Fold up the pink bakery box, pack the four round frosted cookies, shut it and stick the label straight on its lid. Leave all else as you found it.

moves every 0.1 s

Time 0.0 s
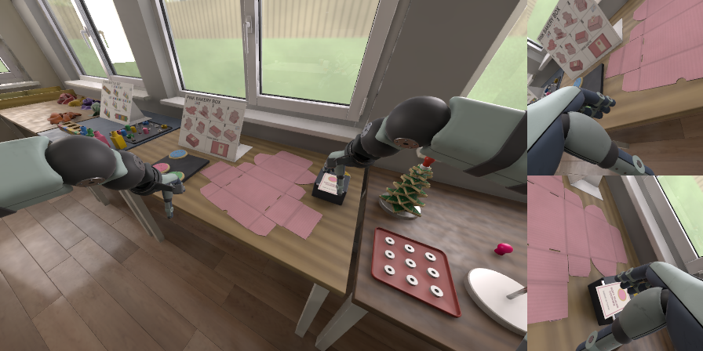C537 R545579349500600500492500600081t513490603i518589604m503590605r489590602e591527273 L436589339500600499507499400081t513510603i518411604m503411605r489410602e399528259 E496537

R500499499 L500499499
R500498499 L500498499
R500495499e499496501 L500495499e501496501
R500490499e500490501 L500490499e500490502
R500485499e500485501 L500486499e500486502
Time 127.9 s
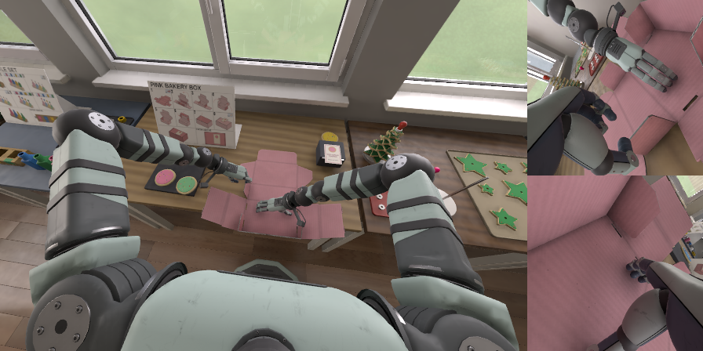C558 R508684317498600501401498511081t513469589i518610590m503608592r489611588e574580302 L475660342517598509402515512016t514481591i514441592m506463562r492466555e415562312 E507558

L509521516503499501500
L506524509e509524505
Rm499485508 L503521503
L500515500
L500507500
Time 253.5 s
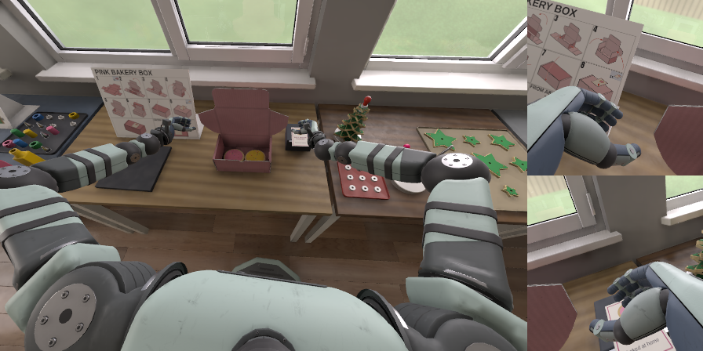C558 R531628389430544556563501578037t512515604i517564605m503564605r489564602e588573295 L421629394574546550556499417036t512485605i517436605m503436605r490436602e385573288 E507558

R501499506 L502498511503504497500
hold
hold
hold
hold
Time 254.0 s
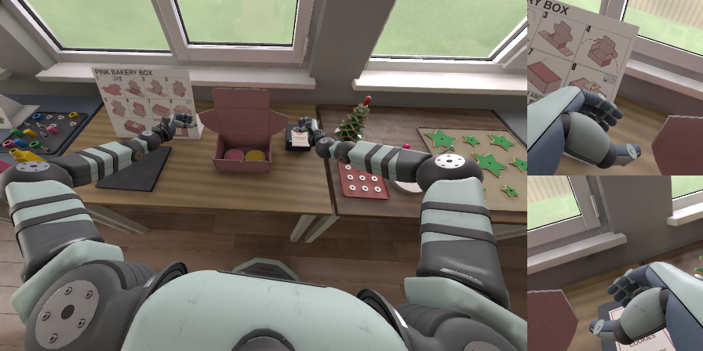C558 R531628391429543556561500579037t512515604i517564605m503564605r489564602e588574296 L422628397577542548553500415036t512485605i517436605m503436605r490436602e388575291 E507558

hold
R501500499 L501499499
R501500499
hold
R501499499
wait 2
R491498498500500501500 L511498496
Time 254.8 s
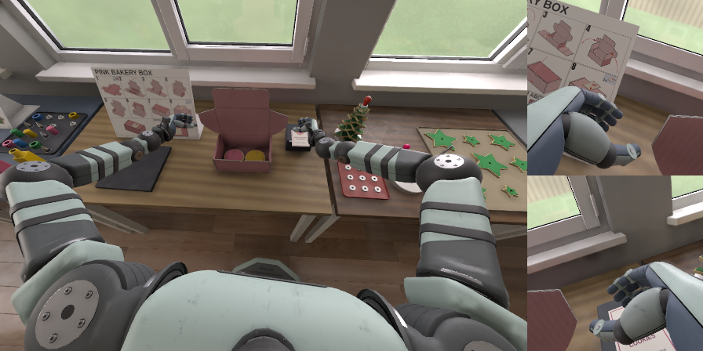C558 R531629391429543556562500579037t512515604i517564605m503564605r489564602e587574296 L422629397577542548553500415036t512485605i517436605m503436605r490436602e388575291 E507558

R481497498 L521497494500499500500e501501501
R476498498 L525498494
R477498500 L523499496
R481500500 L520499498
R487499499 L515498499
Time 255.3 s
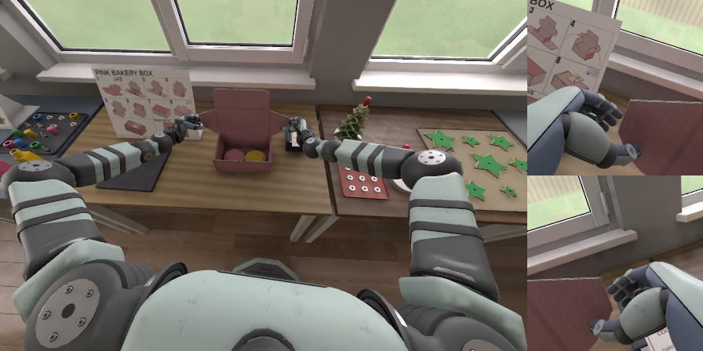C558 R520629391428542556562500579037t512515604i517564605m503564605r489564602e581575299 L433629395576542549554500416036t512485605i517436605m503436605r490436602e389575292 E507558

R494499498 L509498499
hold
hold
Rt500502500i500499500m500499500r500498500 Lt500498500m500502500r500502500
Rt500505500i500495500m500495500r500495500 Lt500494500i500504501m500505500r500505500
Rr500495500 Lr500505500
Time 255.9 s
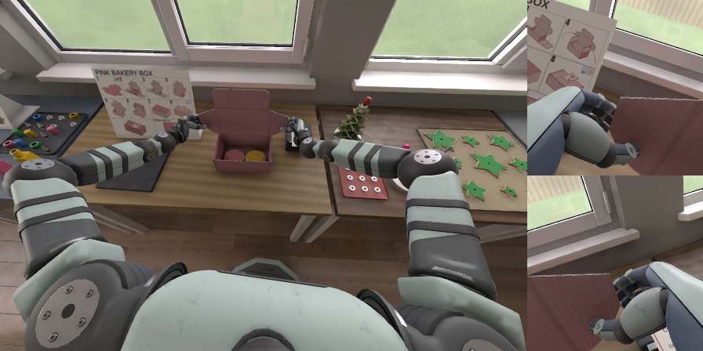C558 R518629391428542556561500579033t513516604i517562605m503562605r489562602e580575300 L435629395576542549554500416033t513483605i517437605m503438605r490438602e389575293 E507558

R501499499t500505500i500495500m500495500r500495500 Lt500495500i500504500m500505500r500505500
Rt500504500i500495500m500495500r500495500 Lt500495500i500506500m500505500r500505500
Rt500504500i500496500m500496500r500495500 Lt500495500i500506500m500505500r500505500
Rt500504500i500495500m500495500r500494500 Lt500495500i500505500m500505500r500505500
Rt500504500i500495500m500495500r500494500 Lt500495500i500506500m500505500r500505500
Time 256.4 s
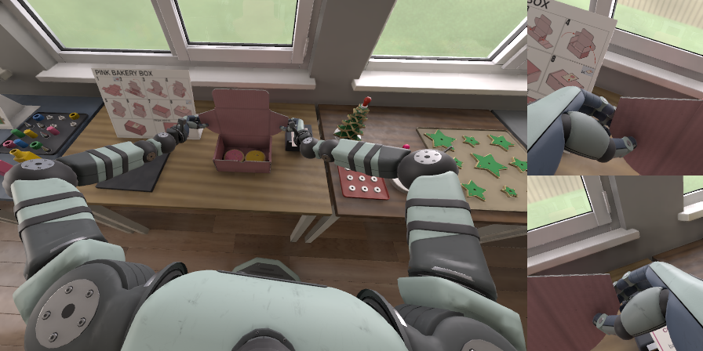C558 R518629391428542556561500579020t513523605i517555605m503555605r489554602e580575300 L435629395576542549554500416017t513475605i517445606m503446605r490446602e389575293 E507558

Rt500504500i500495500m500495500r500494500 Lt500495500i500506500m500505500r500505500
Rt500505500i500495500m500495500r500494500 Lt500495500i500506500m500505500r500505500
Rt500505500i500495500m500495500r500494500 Lt500495500i500506500m500505500r500505500
Rt500505500i500495500m500495500r500494500 Lt500495500i500506500m500505500r500506500
Rt500505500i500495500m500495500r500495500 Lt500498499m500501499r500506500
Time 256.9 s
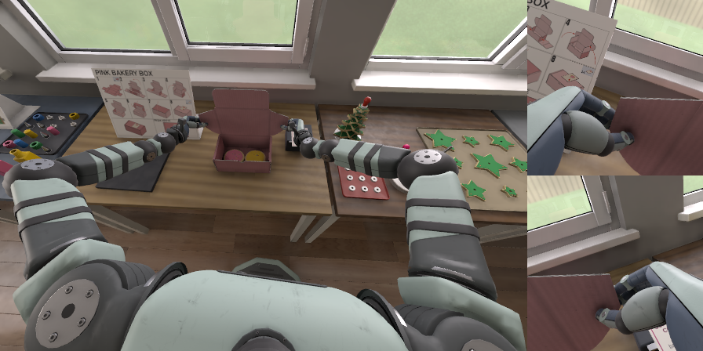C558 R518629391428542556561500579006t513529605i517547605m503548606r489545603e580575300 L435629395576542549554500416005t513470605i517453606m503452606r490453603e389575293 E507558

Rt500500499i500495500m500500499 Lt501489496i500506497m500502498r500505500
Rt501506498i500497499m500498499r500498500 Lt502479491i499511494m500504497
Rt502517494i500492496m500496498 Lt503473487i499513493m500506497
Rt503526489i499488494m501493497 Li499510495
Rt503525488i499489494m501493496 Lt504477489r500502499
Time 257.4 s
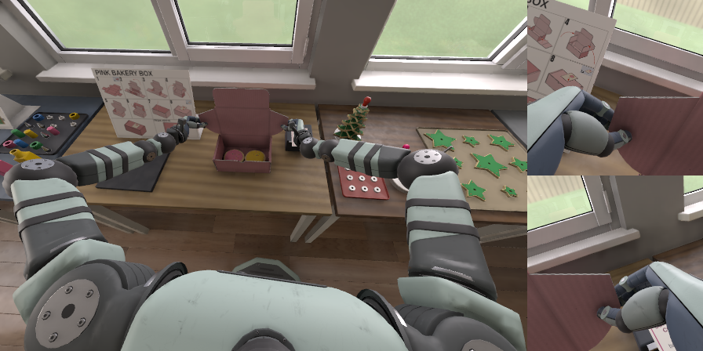C558 R518629391428542555561500579000t513532604i518543605m503546605r489542603e580575300 L435629395577542548553500415000t512467604i516456604m503453605r490457603e389575293 E507558

Rt503524489i499489495m501492496r500498499 Li500511495m501507497r500503499
Rt503522490 L500499499
hold
Rm500492496r502495498
hold
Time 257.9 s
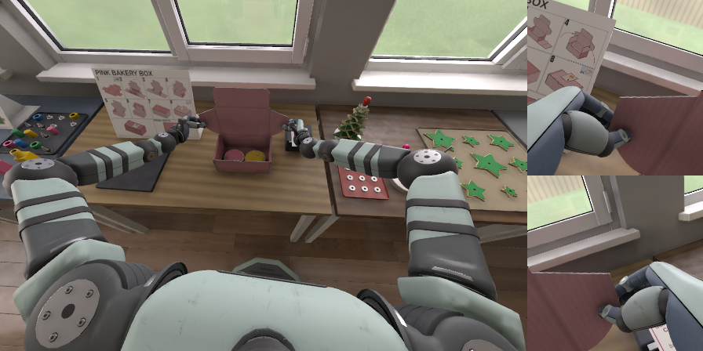C558 R518629391428542555561500579000t513533604i517544605m504546605r489542603e580575300 L435629395577542548553500415000t512467604i515456604m503454604r489458603e389575293 E507558

L500499498
R500499495500502500500 L500499495500498500500
R499499491500505500500e503505498 L501500490500495500500
R497500485500508501500e500506500 L502500484500492500500m500505497r501504498
R496500481501510501500e499504500 L504500480500490500500
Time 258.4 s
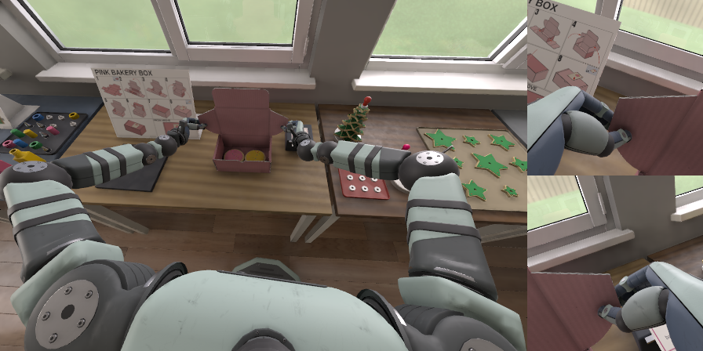C558 R517628388432542560566501575000t513533604i517543604m504546605r490542603e581576299 L435629392573543553559500419000t512467604i515456604m503454604r489457603e387575290 E507558

R493501480500511500500e496508501 L506501480500489499500
R490502481500511500500e493512502 L509501480500489499500t503478490m501506498r501506497
R487503482500510501500r501493496e489514503 L512502481500489500500
R485503483500510501500 L514503483500489500500
R483504485499511501500 L516504485500489499500
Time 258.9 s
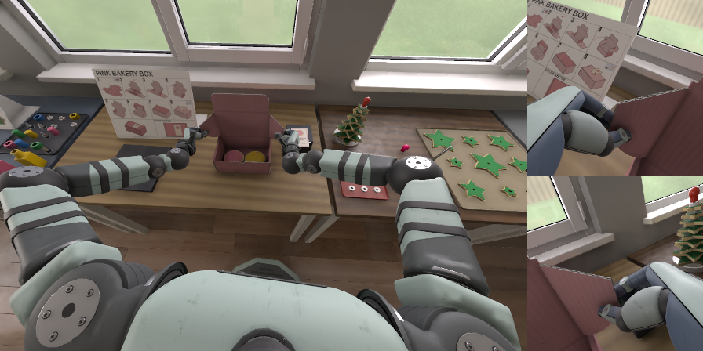C558 R513630379446542573580500560000t513533604i517543604m504544604r490542603e577582301 L438630383560542568575501434000t513466604i515456604m504455604r489458603e386576290 E507558

R482505487499511500500 L517505486500489499500
R482506489500511500500r500495497 L518505487500489500500
R481506492500511501500 L520505489499490500500m500503499
R479505495499509501500t502523489m500496498r500497498 L521504493499492500500
R479505498499506500500 L521504496500494500500t501478489r500498501
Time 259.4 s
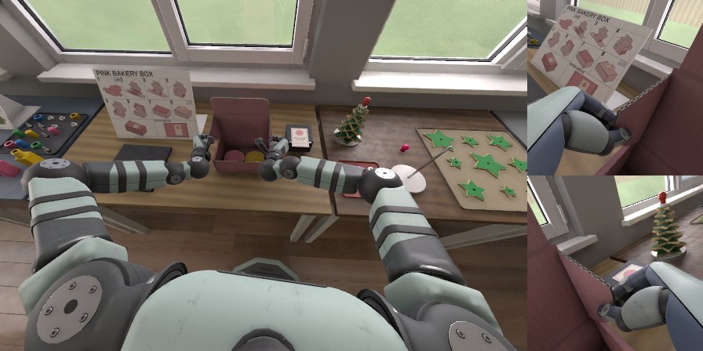C558 R505631375461541582590500543000t514533604i517543604m504543603r490537600e565594302 L446632378546542578586500449000t514466604i515456604m504456604r490462600e392579297 E507558

R483508498501504501500 L518508496502497499500
R488512496503502502500t500522490r500501501 L514512495503499497500t500479490i502513495
R494515495504499503500 L507516494503501497500
R500517495504497503500 L501517494503502498500
R502516496502497502500 L499515496503503498500
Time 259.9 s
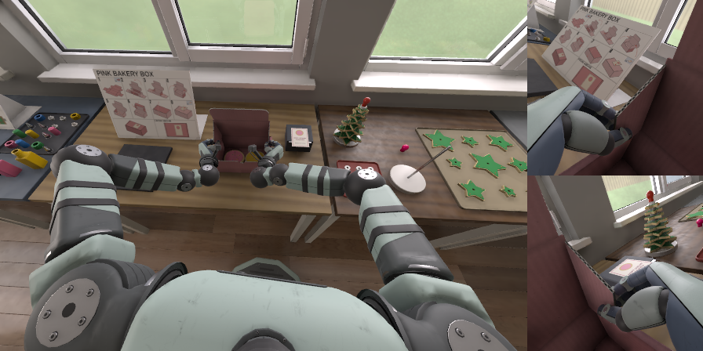C558 R502636373466535588593500536000t514533604i518545605m504545604r490538601e559595303 L449637375541536584590500456000t515465604i517454605m504454605r490460602e402577306 E507558

R502512497 L499512498t498480490i499512495m500505497r500501499
R500508499499498501500 L500507499
hold
hold
L502498499t500483493i500509497m500503499
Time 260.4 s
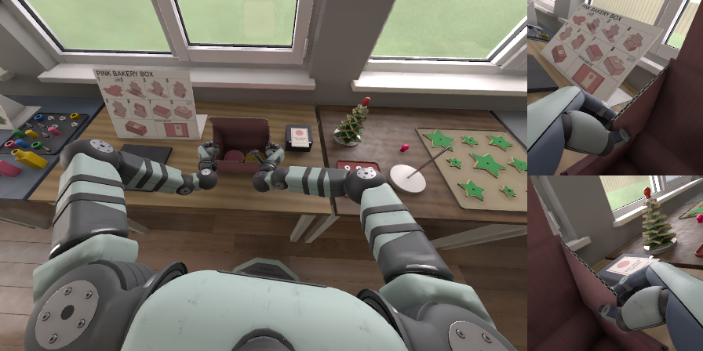C558 R503638372465533588593500536000t514533604i518544604m504544604r490538601e559595303 L448639375543533584589500455000t513466604i516456604m504455604r490461601e405576308 E507558

L502492499t500494498i500503499m500501500
Lt501500500i501500500m500499500
L503495499500501500500t501501500i500499500r500499500
Lr500498500
L502497500t501500500i500499500m500499500
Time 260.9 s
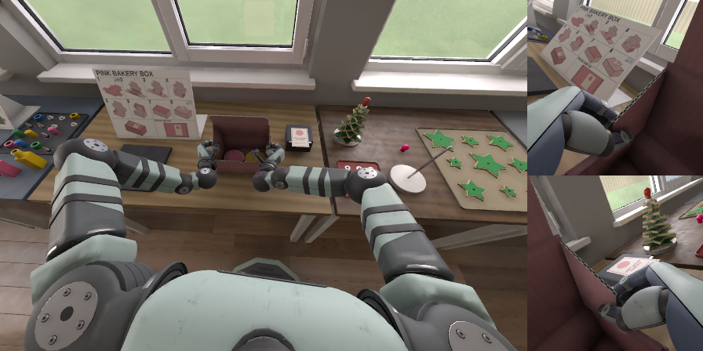C558 R503638372466533588593500536000t514533604i518544604m504544604r490538601e560595302 L448637374543534584589500454003t513469604i516453605m504453604r490460601e404574307 E507558

Lt501503500i500498500m500497500r500496500
Lt500508500i500493500m500493500r500490501
Lt500511500i501488499m500490500r499485501
Rt499521490 Lt500510500i501486499m500490500r499480501
Lt500506500i501493500r500487500
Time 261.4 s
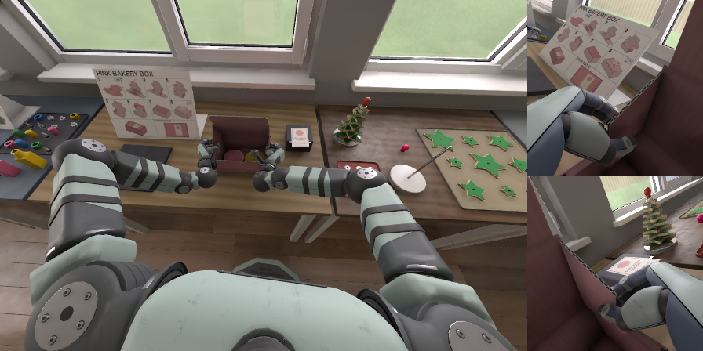C558 R503638372465533588593500536000t514533604i518544604m504544604r490538601e559595302 L448636375543534583589500454023t513478604i517441604m503443604r489445602e403574306 E507558

Li501499501m500497501r501495500
hold
L500500497t500502500i500500501m500498500r500500501e499503499
L499498487t500506500i500496500m500495500r500496500e505496503
L498497475t500509500i500492500m500491500r500492500e522482514
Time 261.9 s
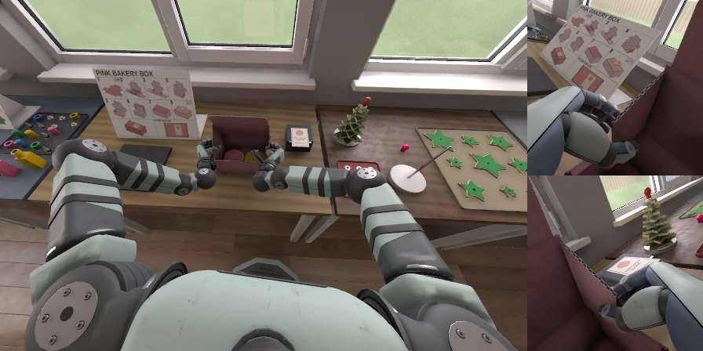C558 R503638372466533588593500536000t514533604i518544604m504544604r490538601e559595302 L448636372543534583589500454031t513483604i518438606m503439605r489438602e404573307 E507558

L498495470t500511500i500490500m500490500r500490500e546472524
L494484480t500509500i500491500m500491500r500491500e534471515
L491468494i500494500r500494500e482479490
L492459503500501501500t500503500e438493463
L493456507501505505500e426505448
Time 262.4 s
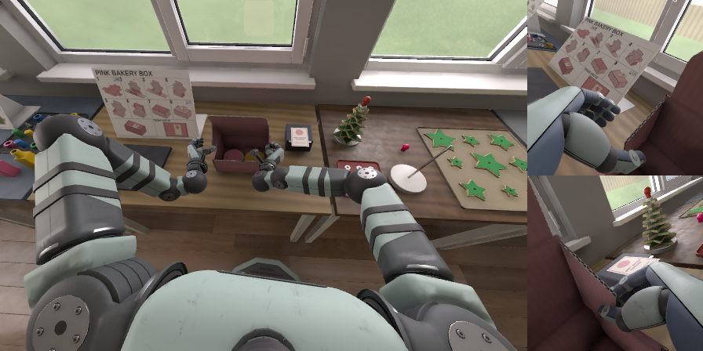C558 R503638372465533588593500536000t514533604i518544604m504544604r490538601e559595302 L444624365544535583588500453054t513494604i518427605m503427605r490426602e403561306 E507558

L494456509503509509500e441506448
L496465506504512512500e462503459
L498474503503513513500e476497469
L499478501503513513500
L499480501503513513500
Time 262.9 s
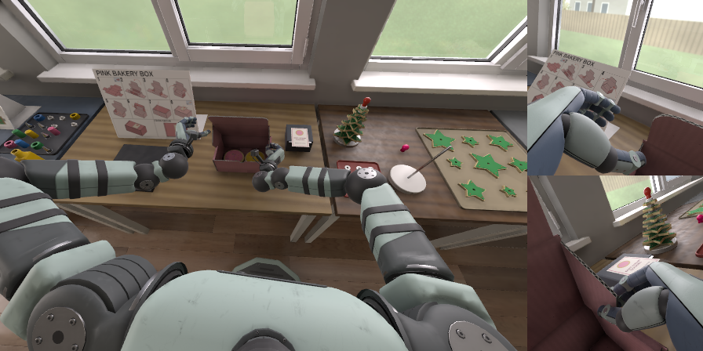C558 R503638372465533588593500536000t514533604i518544604m504544604r490538601e559595303 L442607368552541575575521437055t513495604i518427605m503427605r490426602e383562285 E507558

L499480501503513514500
L499480501503513514500
L499480501503513513500
L499480501503513513500
L499480501503512513500
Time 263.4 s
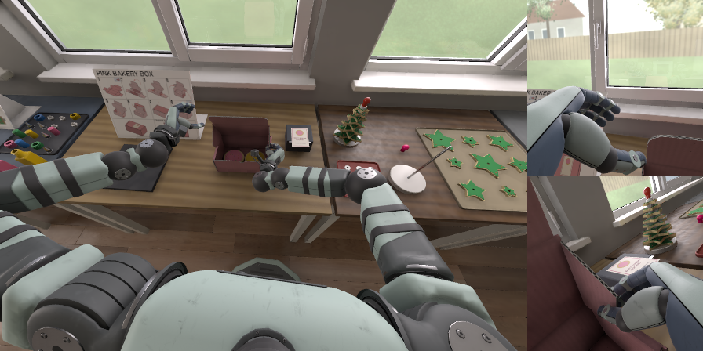C558 R503638372466533588593500536000t514533604i518544604m504544604r490538601e560595303 L441596369557551564549541423055t513495604i518427605m503427605r490426602e377562272 E507558

L500480501503512513500
L502480502504513514500
L505482502504513514500
L508484503503512513500
L514487503503512513500
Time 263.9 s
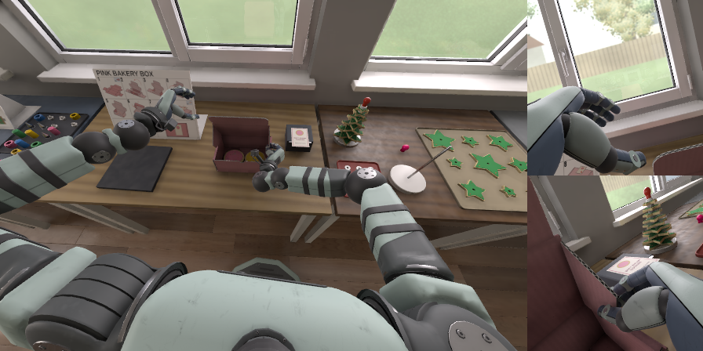C558 R503638372466533588593500536000t514533604i518544604m504544604r490538601e560595303 L443587370557562554518555418055t513495604i518427605m503427605r490426602e376561269 E507558

L521491505503513514500
L527496506503513514500
L532498506503512513500
L533498506503512513500
L533498507503513514500
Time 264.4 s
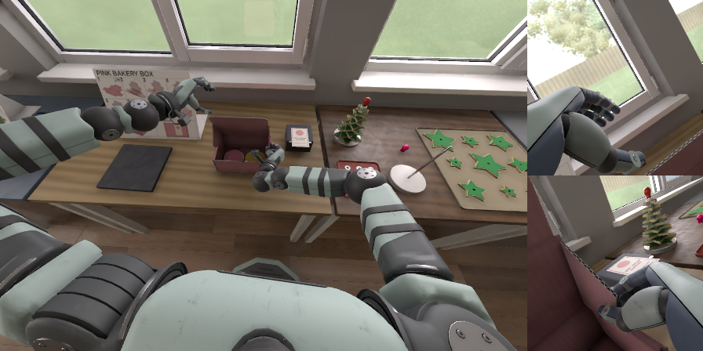C558 R503638372466533588593500536000t514533604i518544604m504544604r490538601e559595303 L457585373552573544484559421055t513495604i518427605m503427605r490426602e384547279 E507558

L533499506503513514500
L534499506503512513500
Rt499522489 L534498506504512513500
L534498506504513513500
L533498506503513513500
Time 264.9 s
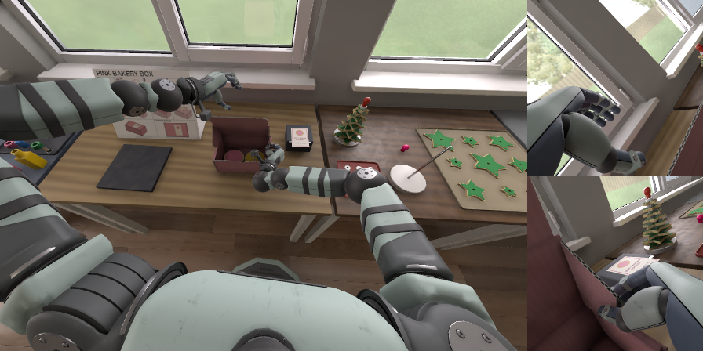C558 R503638372466533588593500536000t513533604i518544604m504544604r490538601e559595302 L475585376542583538451556433055t513495604i518427605m503427605r490426602e399536290 E507558

L533499506503512514500
L535500506503512514500
L537504504503512513500
L535509501503510511500
L527514496502506506500
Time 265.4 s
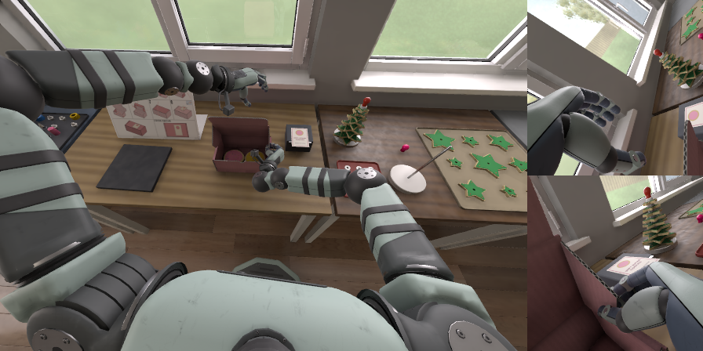C558 R503638372465533588593500536000t513533604i518544604m504544604r490538601e559595302 L493587378529589534425543450055t513495604i518427605m503427605r490426602e417530299 E507558

L517515494
L507508496
hold
hold
L498506490
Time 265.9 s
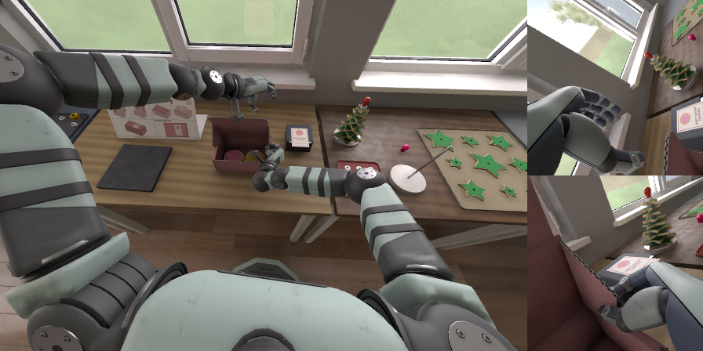C558 R503638371465533588593500536000t513533604i518544604m504544604r490538601e559595302 L498591377528590534424543451055t513495604i518427605m503427605r490426602e420531301 E507558

L497513480
L497517479
L498519483499499500500
L498522488498494500500
L498523492497488499500t502503500
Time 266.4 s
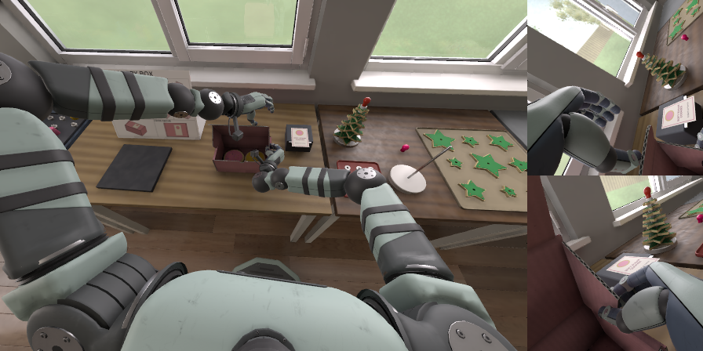C558 R503639371465533588593500536000t512532604i518544604m504544604r490538601e559595302 L496599368527590535426543448052t511491604i518427605m503427605r490426602e416531300 E507558

L498521497495485500500t503505501
L499516500493485501500t503506501
L499513502493484502500t503507501
L499512502493484503500t502507500
Ri499490496 L498512503493484503500
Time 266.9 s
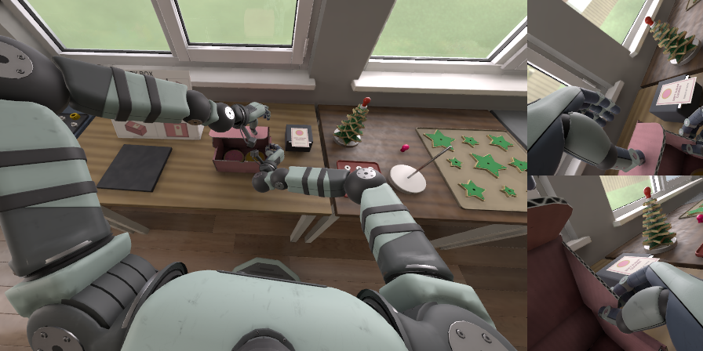C558 R503639371465533588593500536000t512532604i518543604m504544604r490538600e559595302 L495607368516594531443534425054t512493605i518427605m503427605r490426602e424529302 E507558

L498512504492484502500t502507499
L497512504491485502500
L497512504490485502500
L497512504490485502500e519506507
L497513505490486502500
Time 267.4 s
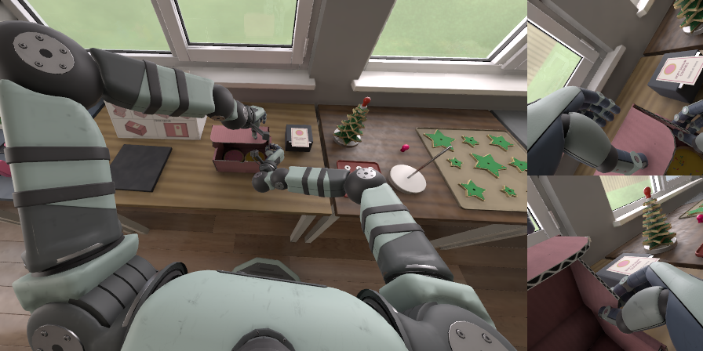C558 R503638371465533588593500537000t512532604i517543604m504544604r490538601e559595302 L493612370505598517465518408058t514497604i518427605m503427605r490426602e435528304 E507558

L497515506490487502500t500503500
Rt502523490r500499500 L498516508489488502500t500502500
L498520510488490502500t499500500
L499522512488493502500
L500519511491497502500t499497500
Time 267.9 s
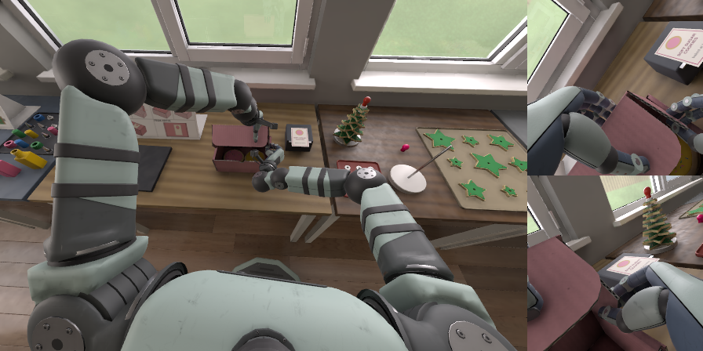C558 R503638372465533588593500537000t512532604i517544604m504544604r490538601e559595302 L492621374500600496483496401061t513500604i518427605m503427605r490426602e445535309 E507558

L500514509r500501500
L500508505t500492501i500503500m500502500r500504500
L500504501500500500500t500490501i500504500r500506500
L500502500
hold
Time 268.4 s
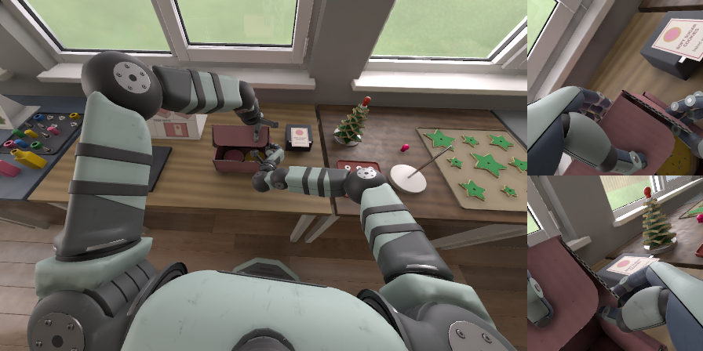C558 R503638371465533588593500537000t512532604i517544604m504544604r490537601e559595302 L492625376499600493484493402056t513496605i518428605m503428605r490431602e447538311 E507558

Lt500494500i500504500m500501500
hold
hold
hold
R499497500t501512495i500495498m500498499
R499492500t500499500i500499500m500499500
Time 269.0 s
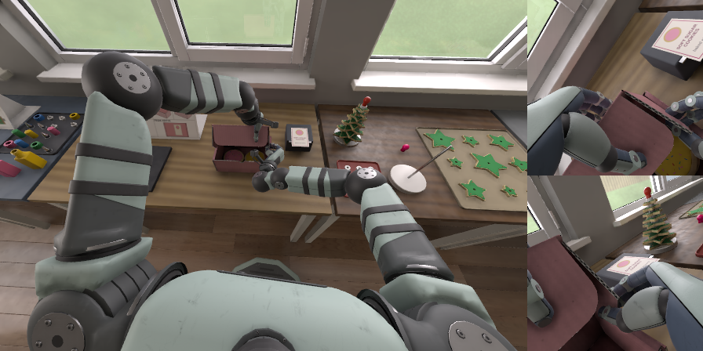C558 R503638371465533588593500537000t512532604i517544604m504544604r490537601e559595302 L492625376499600493484493402055t513496605i518428605m503429605r490432602e447538311 E507558

R499492500i500501500m500501500r500501500
Rr500502500
R499497500500499500500t501501500i500501500m500502500
Rt501500500i500501500r500502500
Rt501496500i500506500m500505500r499507501 Lt501497500m500502500
